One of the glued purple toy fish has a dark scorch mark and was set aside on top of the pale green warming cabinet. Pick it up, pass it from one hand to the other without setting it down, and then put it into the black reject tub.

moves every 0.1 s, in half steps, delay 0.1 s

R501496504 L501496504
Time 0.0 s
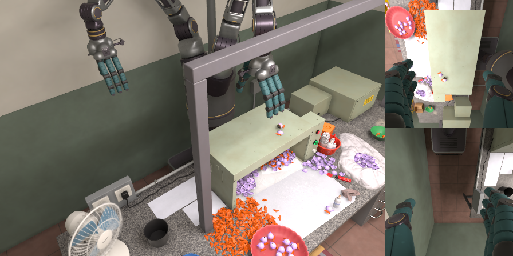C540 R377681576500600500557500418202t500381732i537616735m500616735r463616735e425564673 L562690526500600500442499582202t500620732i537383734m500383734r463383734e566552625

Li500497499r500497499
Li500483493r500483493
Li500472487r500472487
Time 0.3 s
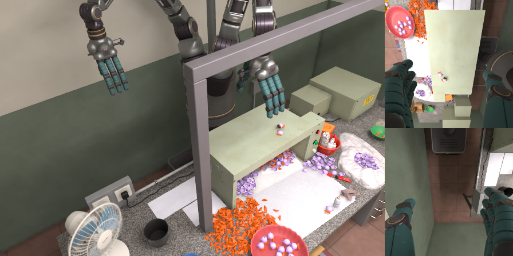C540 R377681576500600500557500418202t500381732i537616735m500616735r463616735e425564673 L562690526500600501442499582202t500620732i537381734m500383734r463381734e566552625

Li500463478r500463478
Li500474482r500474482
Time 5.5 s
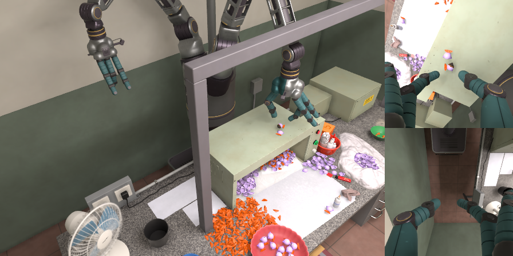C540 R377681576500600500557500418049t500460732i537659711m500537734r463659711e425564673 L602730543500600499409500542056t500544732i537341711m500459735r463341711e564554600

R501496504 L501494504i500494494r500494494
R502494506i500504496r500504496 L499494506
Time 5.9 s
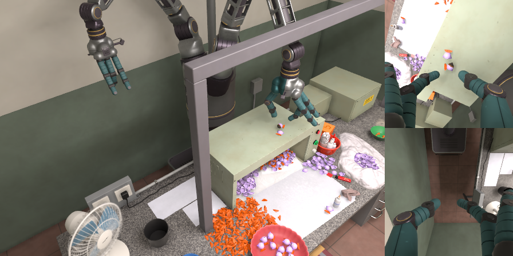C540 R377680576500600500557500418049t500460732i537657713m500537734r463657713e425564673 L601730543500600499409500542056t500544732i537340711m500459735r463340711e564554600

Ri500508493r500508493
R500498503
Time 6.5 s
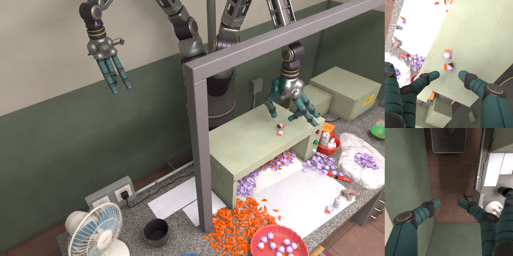C540 R377680576500600500557500418049t500460732i537663708m500537734r463663708e425564673 L601731543500600499409500542056t500544732i537340711m500459735r463340711e564554599

L500546500
L501544502500500500500
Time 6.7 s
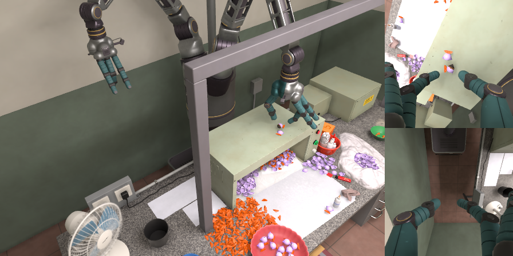C540 R377680576500600500557500418049t500460732i537664707m500537734r463664707e425564673 L602736543500600500409500542056t500544732i537340711m500459735r463340711e564555594

L503538503
L501526504
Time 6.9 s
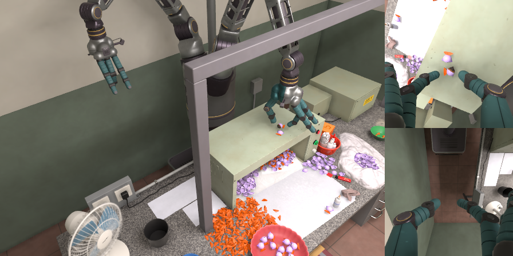C540 R377680576500600500557500418049t500460732i537664707m500537734r463664707e425564673 L602741543499600500409499542056t500544732i537340711m500459735r463340711e563557587

L499516506t500498500i500495496m500502500r500495496
L501508504t500495500m500505500
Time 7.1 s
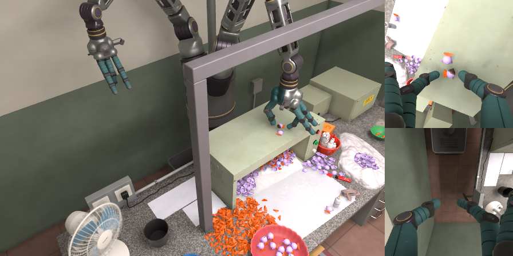C540 R377680576500600500557500418049t500460732i537664707m500537734r463664707e425564673 L602743543500600500409499542056t500544732i537340711m500459735r463340711e563559582

L501504504
Lt500495500m500505500
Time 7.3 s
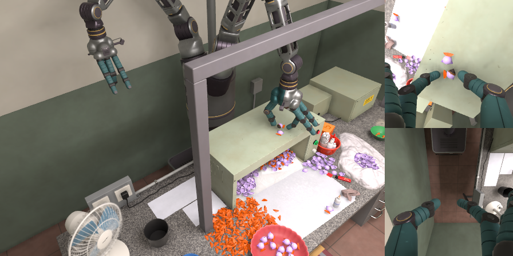C540 R377680576500600500557500418049t500460732i537664707m500537734r463664707e425564673 L602744543500600500409500542050t500541732i537337708m500462735r463337708e562560580

Lt500495500m500505500
Lt500495500m500505500
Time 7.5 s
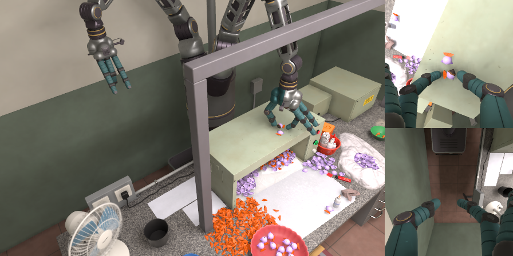C540 R377680576500600500557500418049t500460732i537664707m500537734r463664707e425564673 L602745543500600500409500542045t500538732i537336707m500465735r463336707e562560580

R501496504 Lt500495500m500505500
Lt500495500m500505500
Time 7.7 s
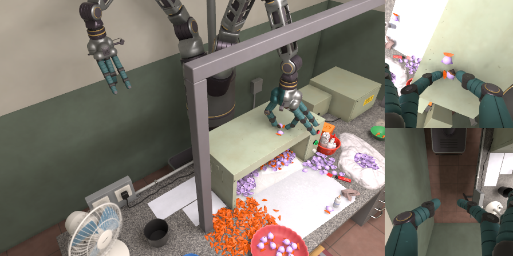C540 R377680576500600500557500418049t500460732i537664707m500537734r463664707e425564673 L602745543500600500409500542039t500535732i537336707m500468735r463336707e562560580

Lt500495500m500505500
Lt500499500m500502500
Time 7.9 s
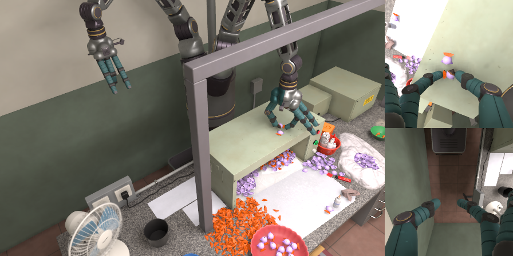C540 R377680576500600500557500418049t500460732i537664707m500537734r463664707e425564673 L602745543500600500409500542035t500533732i537336707m500470735r463336707e562560580

Lt500495498i500503503m500509497r500503503
Lt500491497i500509507m500516494r500509507
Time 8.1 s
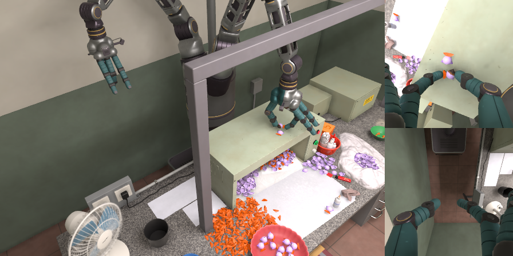C540 R377680576500600500557500418049t500460732i537664707m500537734r463664707e425564673 L602745543500600500409500542034t500533732i537336707m500470735r463336707e562560580

R503498500500502500500 L500492503t500488496i500510508m500519493r500510508
R511498494499510498500 L497478503501500502500t500487496i500510508r500510508
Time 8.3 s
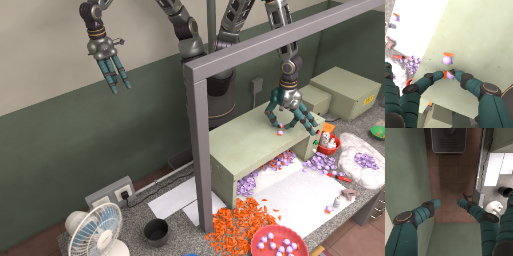C540 R377680576500600500557500418049t500460732i537664707m500537734r463664707e425564673 L602745543500600500409500542032t500532732i537342712m500472734r463342712e562560580

R522500485499518496500 L487464500503498503500i500510507r500510507
R531500478499524493500 L475452497505496506500i500510507r500510507
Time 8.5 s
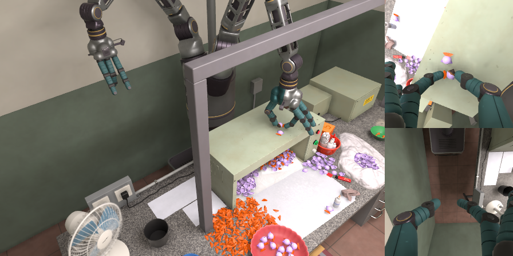C540 R378680575501600499554499416049t500460732i537664707m500537734r463664707e425564673 L601742543499600500409499542031t500532732i537347716m500472734r463347716e563559582

R536502471501528492500 L457448491506492511500t500488496i500511507r500511507
R541502465500534490500 L439446485508488514500i500511507r500511507
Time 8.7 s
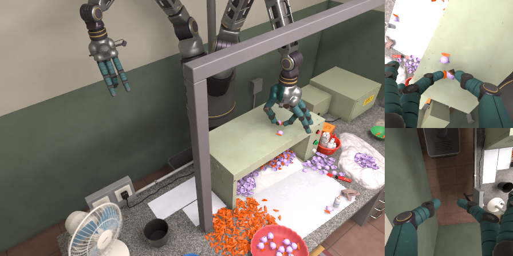C540 R381681572503600499546498411049t500460732i537664707m500537734r463664707e425564671 L598738543497600502408497540031t500532732i537354721m500472734r463354721e563557587

R544504462500536490500 L421450481514486517500i500511506r500511506
R544502462498536491500 L406454478516484520500i500511506r500511506
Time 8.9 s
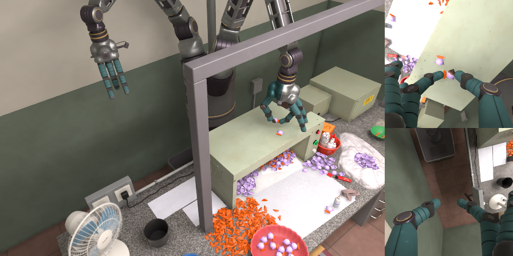C540 R386681568507600499533497406049t500460732i537664707m500537734r463664707e426565667 L591732541493600504407492535031t500532732i537361725m500472734r463361725e564556593

R545504464498536488500 L399460476517482525500i500510505r500510505
R545504464498536488500 L394464477516482526500i500509504r500509504
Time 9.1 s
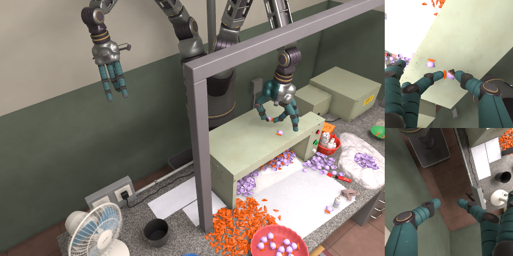C540 R390682564509600498521496402049t500460732i537664707m500537734r463664707e427566664 L582728538486599509405484529031t500532732i537368729m500472734r463368729e563555594

R544504465498536488500 L393468476515482529500
R545504464497536490500 L392470477515482529500
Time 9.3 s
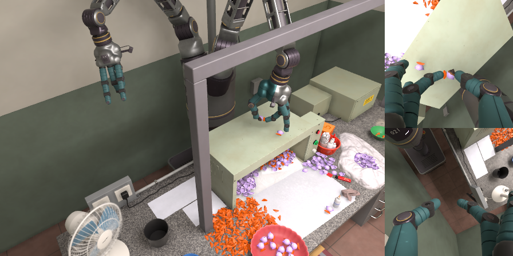C540 R395683559513599497507496400049t500460732i537664707m500537734r463664707e427567662 L571725536478597514405476521031t500532732i537374731m500472734r463374731e563556592

R544504465497536490500 L392474477517480527500
R544504465497536490500 L390476478517480527500
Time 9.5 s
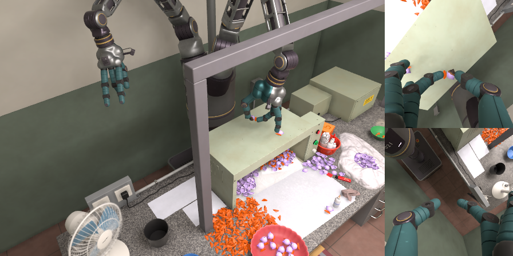C540 R400684555516599494494495400049t500460732i537664707m500537734r463664707e428567660 L560722533469594517407467513031t500532732i537375732m500472734r463375732e562556589

R544504462498536488500 L389478476515480529500
R545506464498536488500 L389480476515480529500
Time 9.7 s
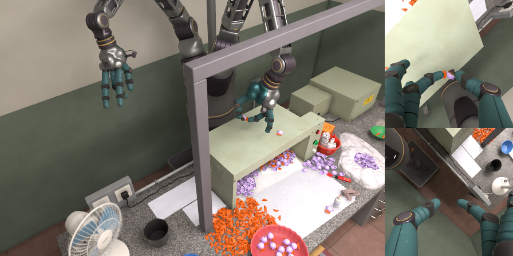C540 R404684551518598492480495402049t500460732i537664707m500537734r463664707e430567658 L549720531461590520409459504031t500532732i537375732m500472734r463375732e561557585

R545506464498536488500 L392482477515480529500
R546506465497536490500 L390484478515478529500
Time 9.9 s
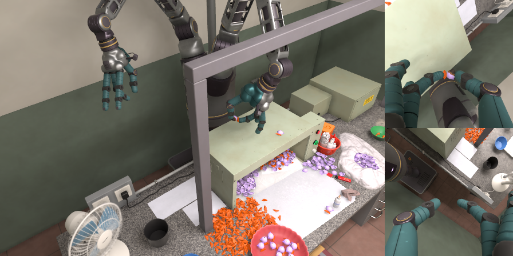C540 R409685547520597490467497406049t500460732i537664707m500537734r463664707e431568656 L537718528452585523413452495031t500532732i537375732m500472734r463375732e559559580

R545504466497536490500 L390484478514478527500
R544506465497538490500e520500484 L390486478514478527500
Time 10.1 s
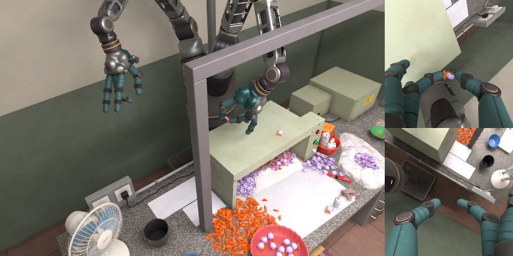C540 R413686543522597486455498411049t500460732i537664707m500537734r463664707e432568654 L526717526443579524418445486031t500532732i537375732m500472734r463375732e557561575

R544506465497538490500e522500482 L390486481514478527500
R545508464497536490500e522502482 L390488481515478529500
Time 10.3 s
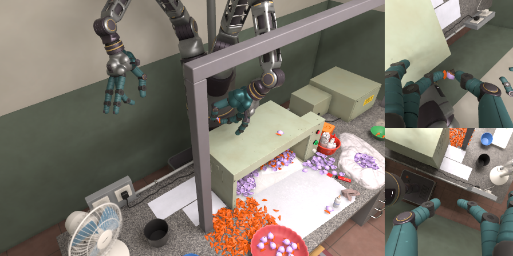C540 R418687539524596483443499418049t500460732i537664707m500537734r463664707e434568653 L515715523436573524424440477031t500532732i537375732m500472734r463375732e555562570

R545508464497536490500 L390490481515478529500
R544510465497536490500 L388490479515478529500
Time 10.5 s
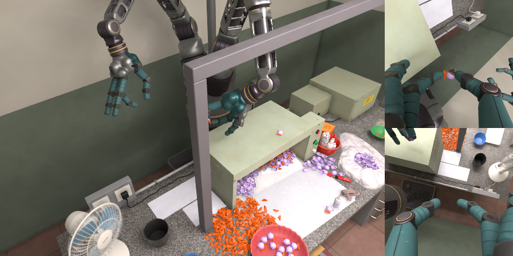C540 R422688534524595480432502426049t500460732i537664707m500537734r463664707e437567652 L504714521428565523431435468031t500532732i537375732m500472734r463375732e553565565

R545510466497536490500 L388490479514476527500
R545510466497536490500 L390492481516476526500
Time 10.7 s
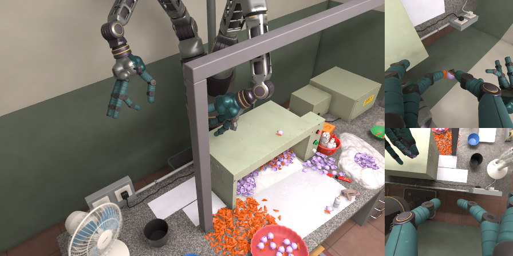C540 R427690530525594476423504436049t500460732i537664707m500537734r463664707e439567650 L492713518421557521439431460031t500532732i537375732m500472734r463375732e550568560

R545510466497536490500 L391494482516476526500
R544514465498536491500 L389496484516476526500
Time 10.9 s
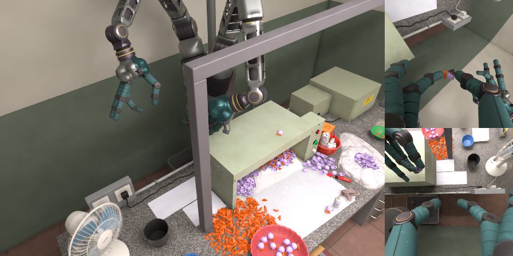C540 R431691526525593472415507447049t500460732i537664707m500537734r463664707e442567649 L481713516415550519448430451031t500532732i537375732m500472734r463375732e547571555

R542518466498534491500 L392496484516476526500
R536518468498532491500 L403498488513478523500
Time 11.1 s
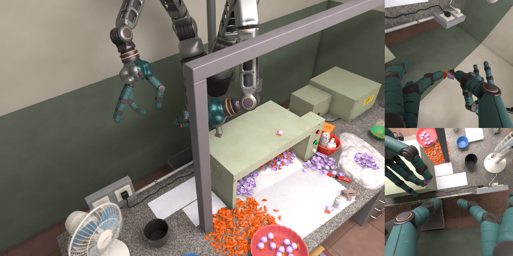C540 R435693522524592469410510459049t500460732i537664707m500537734r463664707e445567647 L470713514410541515458429443031t500532732i537375732m500472734r463375732e545574550

R530516476497526493500 L418500491511480520500
R525516483496520495500 L435500496508484517500
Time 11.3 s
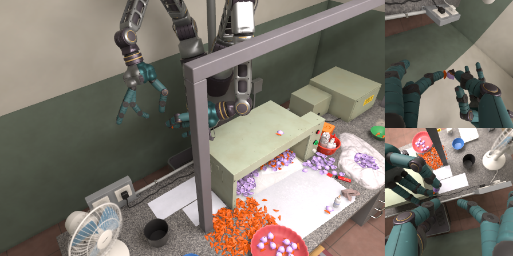C540 R439695518524591467406513469049t500460732i537664707m500537734r463664707e447568645 L460712512407534511467429437031t500532732i537375732m500472734r463375732e542578545

R517514489497516497500 L450500499507486512500
R509512492499512498500 L466500502505490509500
